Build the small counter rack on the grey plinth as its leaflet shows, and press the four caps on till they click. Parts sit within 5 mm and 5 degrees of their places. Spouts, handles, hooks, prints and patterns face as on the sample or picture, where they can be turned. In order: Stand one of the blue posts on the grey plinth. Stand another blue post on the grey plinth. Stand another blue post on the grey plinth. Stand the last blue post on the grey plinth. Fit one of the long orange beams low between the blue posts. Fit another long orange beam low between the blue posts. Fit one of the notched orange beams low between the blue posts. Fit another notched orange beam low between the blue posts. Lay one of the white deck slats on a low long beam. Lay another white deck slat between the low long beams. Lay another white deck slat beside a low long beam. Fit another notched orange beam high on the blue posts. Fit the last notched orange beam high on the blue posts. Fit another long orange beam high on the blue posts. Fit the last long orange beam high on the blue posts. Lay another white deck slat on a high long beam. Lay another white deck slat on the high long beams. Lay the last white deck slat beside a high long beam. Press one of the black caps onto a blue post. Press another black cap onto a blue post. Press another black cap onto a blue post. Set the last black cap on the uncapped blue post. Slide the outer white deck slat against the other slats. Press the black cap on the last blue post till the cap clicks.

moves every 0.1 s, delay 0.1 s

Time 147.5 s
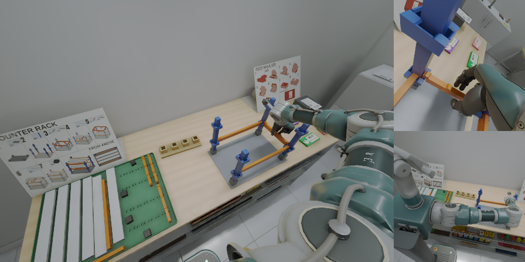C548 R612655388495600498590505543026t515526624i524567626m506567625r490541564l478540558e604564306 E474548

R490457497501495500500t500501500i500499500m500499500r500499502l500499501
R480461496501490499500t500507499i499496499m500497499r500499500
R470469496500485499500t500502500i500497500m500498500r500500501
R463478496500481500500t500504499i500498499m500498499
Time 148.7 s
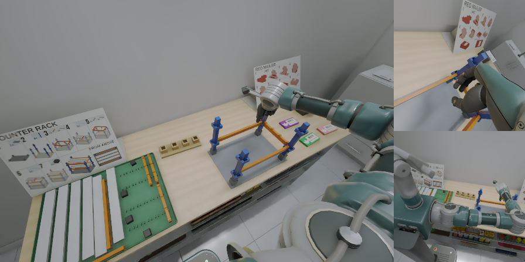C548 R576626384498600496544505590017t515531624i524563625m506563625r490540566l479539559e611556297 E474548

R461483491500480500500
R462483489501480500500
R463483486501480500500
R463483485500480501500
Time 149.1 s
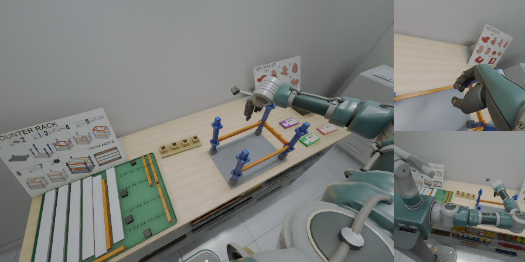C548 R562620381499600495521505598017t515531624i524563625m506563625r490540566l479539559e611556297 E474548

R463483484500480500500
R463484485500480500500
R463484484500480500500
R464485485500480501500
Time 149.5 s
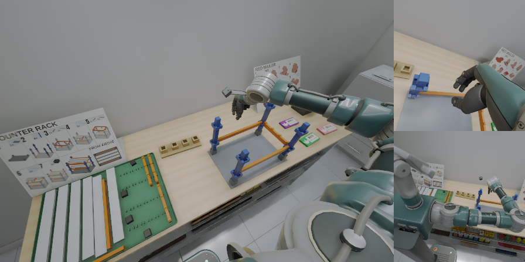C548 R545613375501600495489505599017t515531624i524563625m506563625r490540566l479539559e610556299 E474548

R465488485501481501500
R467493486501482500500
R468497485500483500500
R469499483500483500500
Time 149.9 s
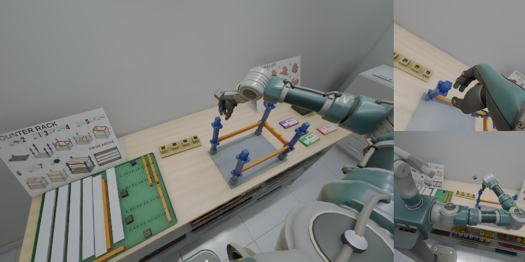C548 R532609370501600496463504593017t515531624i524563625m506563625r490540566l479539559e607557302 E474548

R472502481500483500500
R475507481500484500500
R476514480500484501500e497497506
R473522478501483501500e494497508
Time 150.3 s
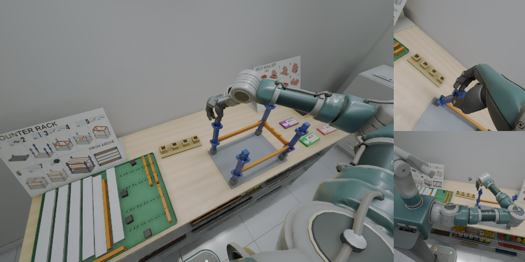C548 R521611363502600496442505582017t515531624i524563625m506563625r490540566l479539559e605557305 E474548

R470526476501481501500e491501510
R469530474500480500500
R469529475500480500500
R469529475501480500500
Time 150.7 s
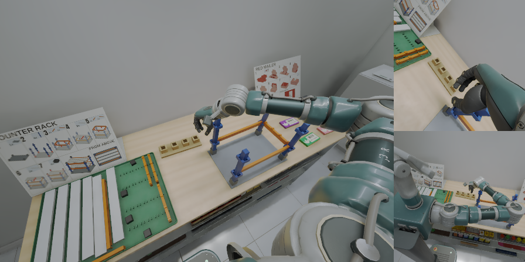C548 R511620355502600497425504566017t515531624i524563626m506563625r490540566l479539559e602558309 E474548

R470529474501480501500
R471530474500480501500
R472529473500480500500
R473529471501480500500e480510515
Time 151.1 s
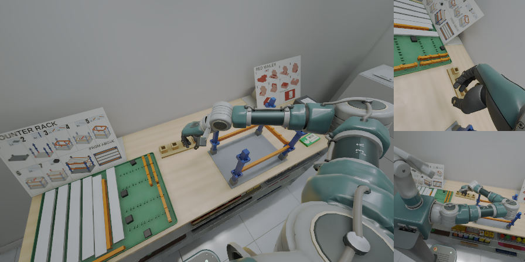C548 R499633345503600498409503542017t515531624i524563626m506563625r490540566l479539559e595562315 E474548

R474529469501480501500
R476529468500481501500
R477530467500481500500
R477529467500480500500
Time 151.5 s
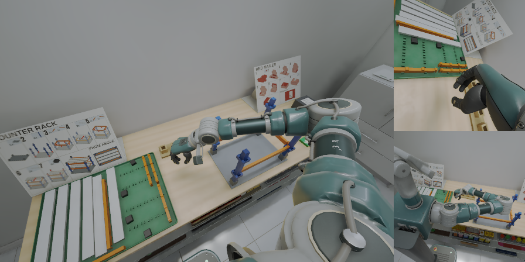C548 R488646332503600499401503511017t515531624i524563626m506563625r490540566l479539559e584569322 E474548

R477529467500480500500
R477529467500480500500
R477529467500480501500
R477529468500480501500e467517509
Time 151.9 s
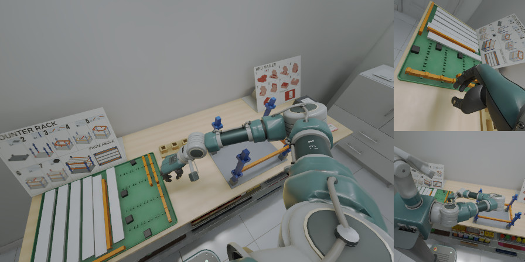C548 R480657321503600499401503486017t515531624i524563626m506563625r490540566l479539559e576575325 E474548

R479528469501482500500e467515508
R480525473501484500500
R485521479500488500500
R492518487500493501500
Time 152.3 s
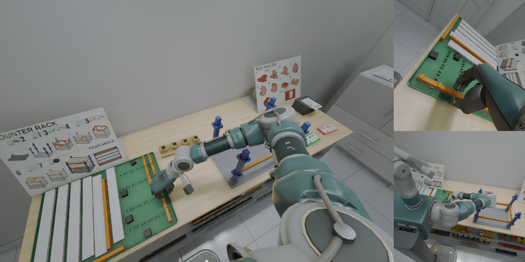C548 R471669308503600500409503459017t515531624i524563626m506563625r490540566l479539559e560583328 E474548

R497512494500497501500
hold
R499500499
hold
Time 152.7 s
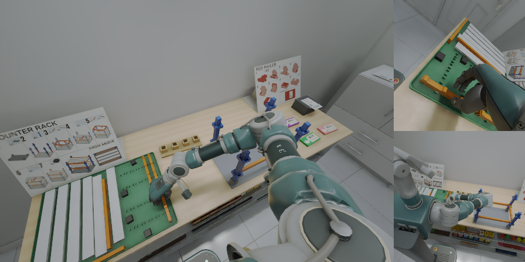C548 R470673306502600500411502455017t515531624i524563626m506563625r490540566l479539559e558585328 E474548

hold
R500503499
R500508499
R500514498
R500517498
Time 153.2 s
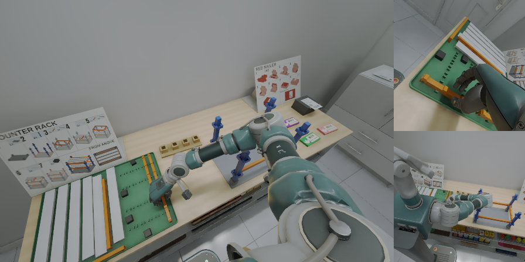C548 R470676306502600500411502455017t515531624i524563626m506563625r490540566l479539559e558586327 E474548

R500516498
R499511499
hold
R499501498
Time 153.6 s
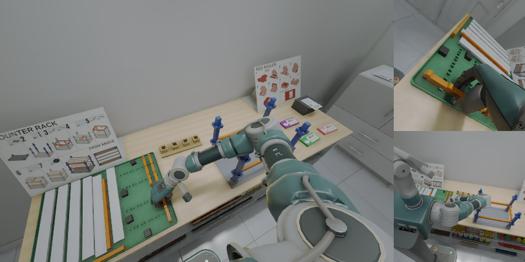C548 R470681306502600499411502455017t515531624i524563626m506563625r490540566l479539559e557589326 E474548

hold
Rt500506500i500494500m500495500
hold
Rt500506500i500494500m500495500
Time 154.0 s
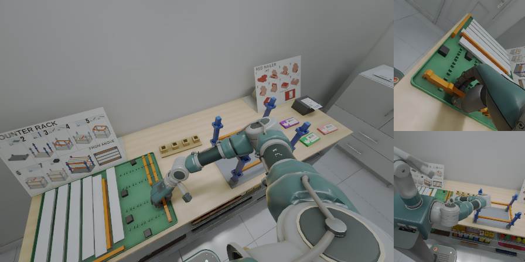C548 R470682306502600500411502455012t515534625i524560626m506561626r490540566l479539559e557589326 E474548

Rt501500500i499499500m500494500
Rt501508497i499495498m500496498
R500500499t502517494i498492497m500494496r500500497l500500498
Rt502524491i498489496m499492495l501500497
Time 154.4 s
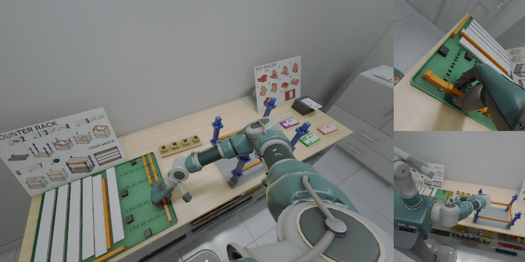C548 R470682306502600500411502455008t515535624i524557626m506558625r490540565l479539559e557589326 E474548

Rr500500497
R500498499m499491496r500500497l501501497
R500496499r500500497
R499490498m500490495r500500497l500500498
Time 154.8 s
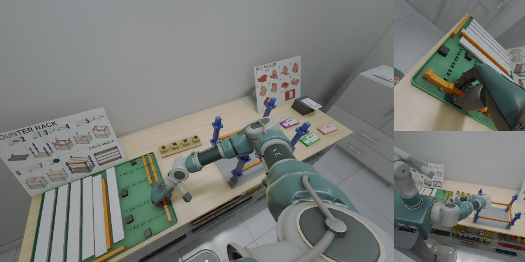C548 R470681306502600499411502455007t515536624i524558626m506558625r490540561l479540555e557589326 E474548

R499484498r500500497l500500498
R500478498
R500475499r500501498l500501498e506485505
R500478499
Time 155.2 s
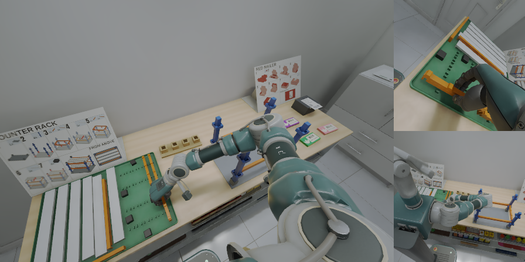C548 R470673306502600500411502455007t515536624i524558626m506558625r491540558l479540553e559585328 E474548

R500488498
Rr499501499l500501499
hold
hold
Rr500501499
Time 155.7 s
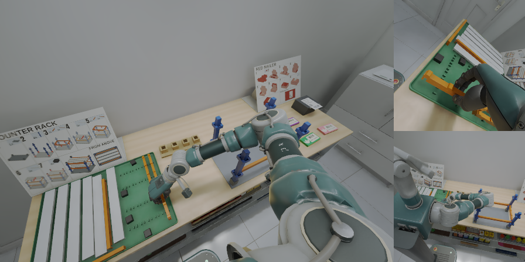C548 R470670306502600500411502455007t515536624i524558626m506558625r490542556l478542551e559583328 E474548

hold
R499500499
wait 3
R503494500
R507487503
R517478510
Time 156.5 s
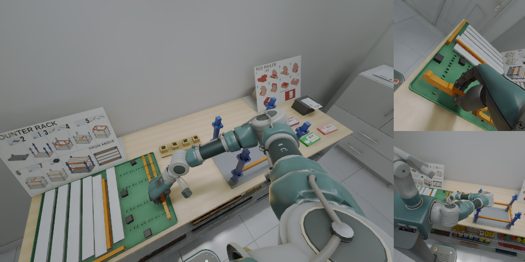C548 R471669306502600500411502455007t515536624i524558626m506558625r490542556l478542551e561582328 E474548

R527471516
R536466521
R539463523
R539462523e540474486
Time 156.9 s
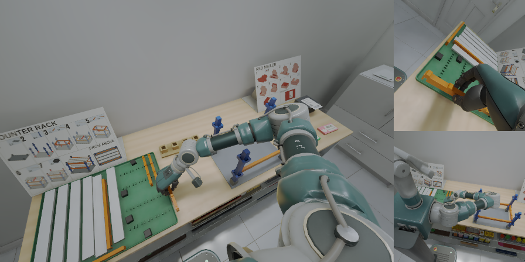C548 R482657313502600500411501455007t515536624i524558626m506558625r490542556l478542551e577573325 E474548

R538462524e539476483
R538462524e536478481
R539462524e534480479
R539462523499501500500
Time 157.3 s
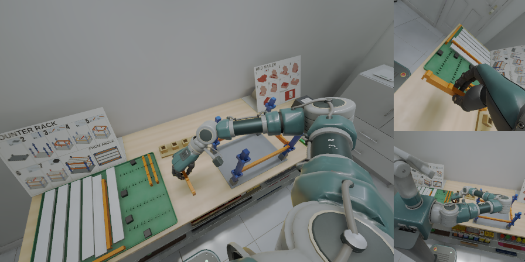C548 R496644322501600499411501455007t515536624i524557626m506558625r490542556l478542551e588566320 E474548

R539462523
R539462524
R539462524
R539462524
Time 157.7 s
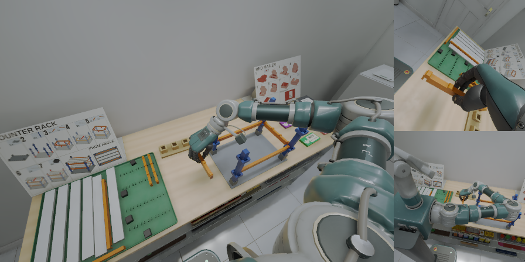C548 R511629333500600498410499456007t515536624i524557626m506558625r490542556l478542551e600559311 E474548

R539462523
R537464522
R534468521
R529477518
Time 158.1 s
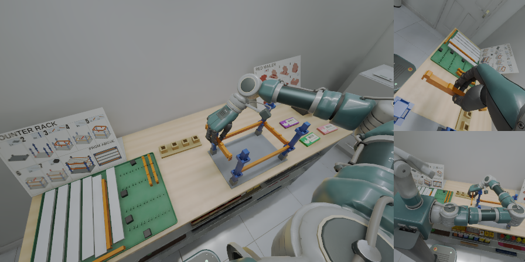C548 R529612344500600498410499456007t514536624i524557626m506558625r490542556l478542551e607555303 E474548

R525487515499501500500
R526495515
R529498517
R526502515
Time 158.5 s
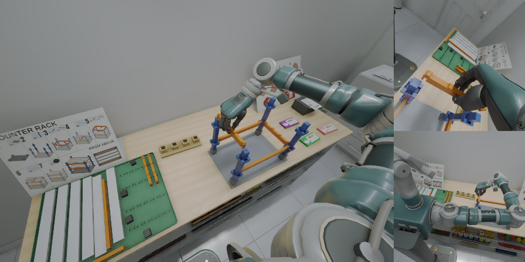C548 R540607351500600497410498456007t514536624i524557626m506558625r490542556l478542551e608555302 E474548

R519507511
R512521506500500499500
R507535504
R505548502e495506508
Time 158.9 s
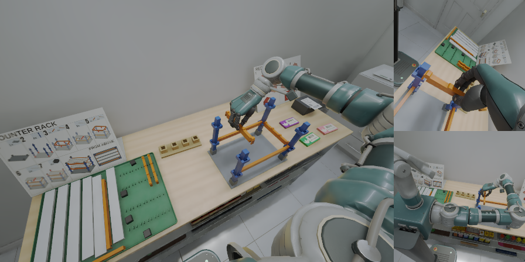C548 R547613356500600497410498457007t514536624i524557626m506558625r490542556l478542551e607556303 E474548

R504554502e493506509
R503554501
R501550500
R496541497
